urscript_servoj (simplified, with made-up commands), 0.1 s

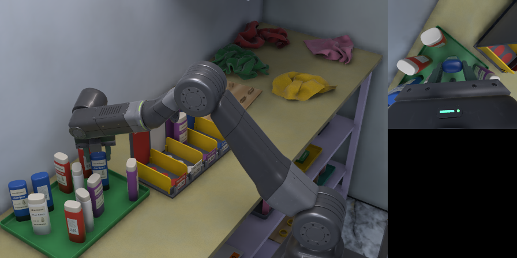R joints -15 52 58 -15 64 69, 728 58 128, 17 -20 -97, -75 -66 1, 46. Torso joints 433. Base. Camera -276 1054 1212, 45 -68 -58, -83 -56 0
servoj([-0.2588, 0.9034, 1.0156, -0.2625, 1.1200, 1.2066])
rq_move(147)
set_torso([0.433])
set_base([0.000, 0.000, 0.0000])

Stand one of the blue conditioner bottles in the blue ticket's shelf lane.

servoj([-0.2587, 0.8982, 1.0099, -0.2614, 1.1306, 1.2034])
rq_move(156)
set_base([0.000, 0.000, -0.0001])
